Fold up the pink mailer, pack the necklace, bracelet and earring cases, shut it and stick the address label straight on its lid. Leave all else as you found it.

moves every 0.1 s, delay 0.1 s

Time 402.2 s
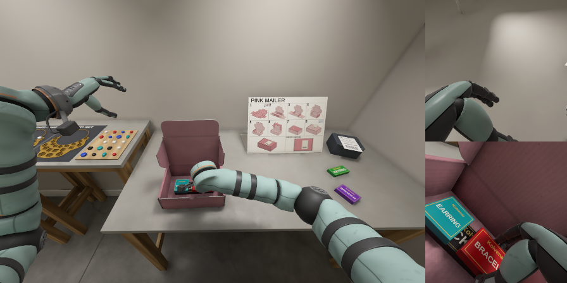C539 R491628337500600500495500600054t513508605i518575607m503574606e566589295 L433542346526570567477571434064t512499604i518424607m503422605e395592272

R501496499t500493500i500505500m500507500 L500506500501513497500
R501483499t500486500i500508499m500511500 L500507500501513497500t500492500i500502500m500503500e507510498
R501468499501500500500t500484499i500509498m500513500 L501508500502513496500t500499500i500501500m500501500e508510500
R501457498506499501500i500507498 L502511500502513496500t500496500i500502500m500502500e508511499
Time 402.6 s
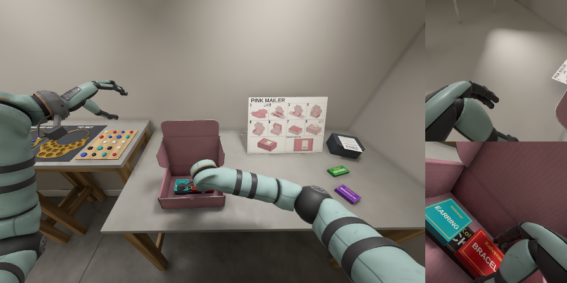C539 R491623337500600500495500600072t513498605i518582606m503583606e566587296 L432545346544567560467574441056t513494605i518424606m503425605e397596270

R502453496511498502500i500505498 L503514500502513496500t500503500m500499500
R502455494517497503500i500503499 L505516500502512496500
R501462494522496504500 L507519500502512496500m500499500
R499461494524496505500 L508522500503512495500
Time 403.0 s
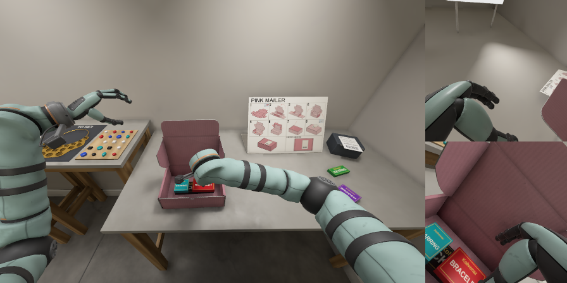C539 R492606336497599516492484598081t513490603i518586605m503589606e568582298 L434551347557562553462578449057t513495605i518425606m503425605e400600269

R498457495524496506500e508491502 L508524500504511495500
R496452498525496506500e506485504 L508526501504510496500
R495449502525497506500e504481506 L509526501504508496500
R496453509525497504500e504478506 L510526501505507496500
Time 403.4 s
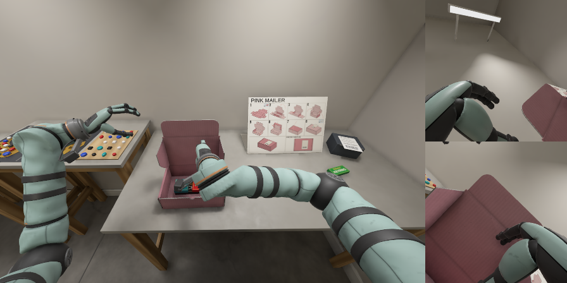C539 R490584337486583554490445583081t513490603i518589604m503589606e572576299 L438564347571554545461584462058t512496605i518425606m503425605e408609267

R497460517525497502500e506476506 L510525501505506496500
R498472529523498501500e507475505 L508521501504504497500
R499484538520499500500e505479503 L507517501504503498500
R499495536512499499500e501486502 L506514501503503498500
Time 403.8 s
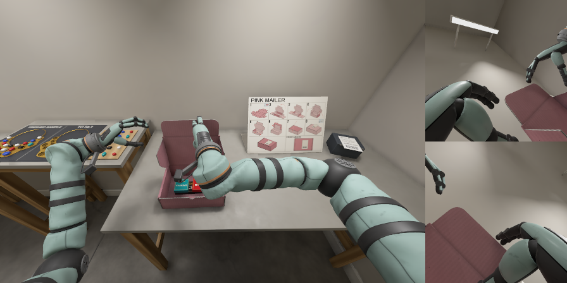C539 R488569345481562576489421561081t513490603i518589604m503590606e573568301 L441574348577547543463588470058t512496605i518425606m503425605e414613266

R500503528505499499500e499493501 L505513501503502498500
R501504515e499497501 L503507500
hold
hold
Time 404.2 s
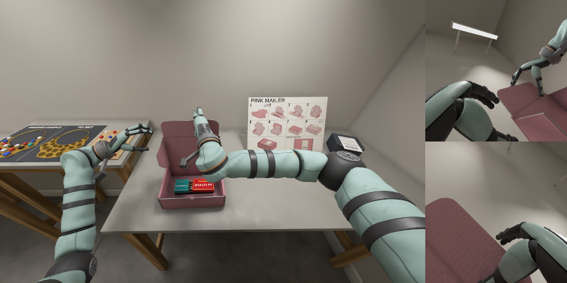C539 R487569358481553583488415551081t513490603i518589604m503590606e574564302 L443580349580543543464590475058t512496605i518425606m503425605e418615265

hold
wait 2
R501499499 L501498499
R502499499
R502499499
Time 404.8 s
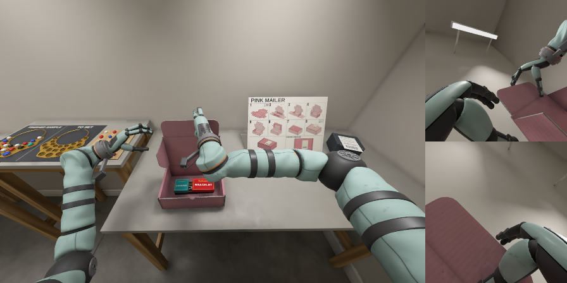C539 R488569358481553583488415551081t513490603i518589604m503590606e574564302 L443579349580543542464590475058t512496605i518425606m503425605e418615265

hold
hold
R501503495
R501506492
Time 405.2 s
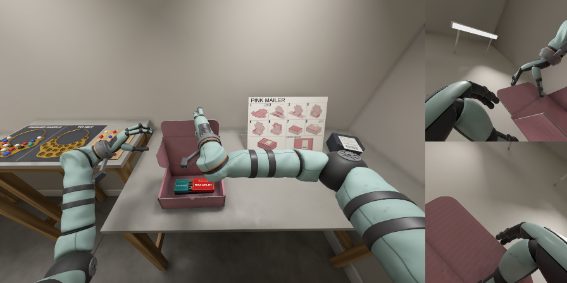C539 R488570358481553583488415551081t513490603i518589604m503590606e574564302 L443579349580543542464590475058t512496605i518425606m503425605e418615265

R501507489
R502507485
R502507481
R502509478e501512497
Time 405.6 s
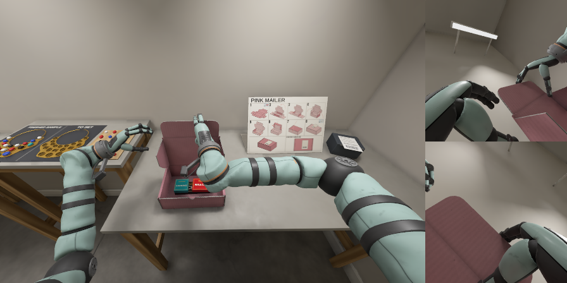C539 R488574351481553583488415551081t513490603i518592603m503590606e575570301 L443579349580543542464590475058t512496605i518425606m503425605e418615265

R502513478e500513497
R501519481i500494503e500516496
R501524486i500489505e499518495
R501528489i499483508e500518494 L501499501
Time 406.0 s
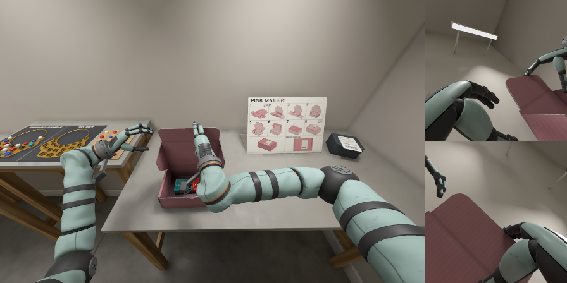C539 R488578344481551584488414550081t513490603i518603597m503591605e575574301 L443579349580543543464590475058t512496605i518425606m503425605e418615266

R502531489i499477510e500518494
R503524488i499479508e501516494
R504520487i499485505e501514494
R503520489e501512494
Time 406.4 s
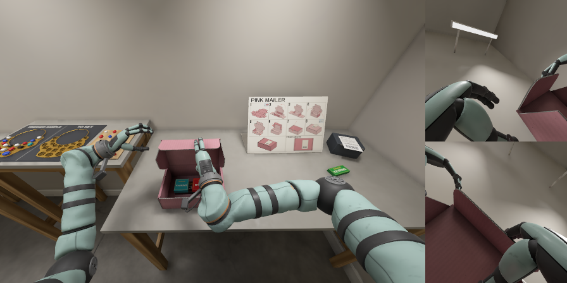C539 R489588337481552583488415551081t513490603i518588605m503590606e575581296 L443579349580543542464590475058t512496605i518425606m503425605e418614265

R502523497e500509495
R501523506i499490503m500498500e499506497
R501517507e499503499
R501505503i500492502m500495501
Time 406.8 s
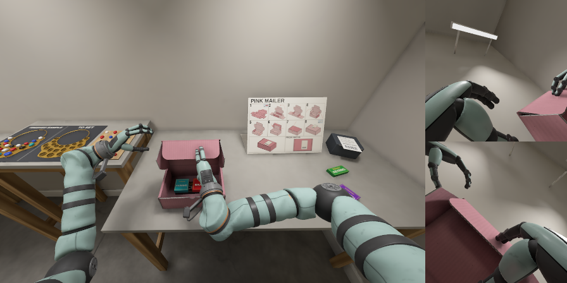C539 R489597338481552584488414550081t513490603i517585606m503592605e575586296 L443579349580543543464590475058t512496605i518425606m503425605e418615266

R501484497i500496501m500496500
R502467493i500499500e502489504
R506456496i500503499m500501500e505481507
R512454501i500505499e510477507
